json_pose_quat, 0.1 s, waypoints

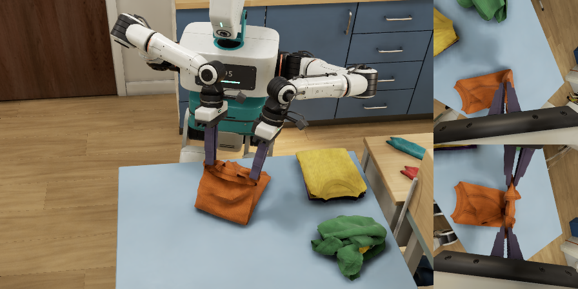R 491 4 969, 35 5 -94, 90 -28 33, 7. L 529 138 969, 29 -18 -94, 91 -24 33, 8. Base. Camera 1631 166 2037, -75 -10 -66, -14 99 2
{"right": {"position": [0.491, 0.004, 0.969], "rotation": [0.089, 0.785, 0.593, 0.156], "gripper": 0.007}, "left": {"position": [0.529, 0.138, 0.969], "rotation": [0.164, 0.785, 0.595, 0.061], "gripper": 0.008}, "base": [0.000, 0.000, 0.000]}

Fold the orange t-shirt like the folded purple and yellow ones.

{"right": {"position": [0.479, 0.008, 0.964], "rotation": [0.098, 0.782, 0.593, 0.163]}, "left": {"position": [0.516, 0.141, 0.965], "rotation": [0.171, 0.784, 0.593, 0.063]}, "base": [0.001, 0.000, 0.000]}
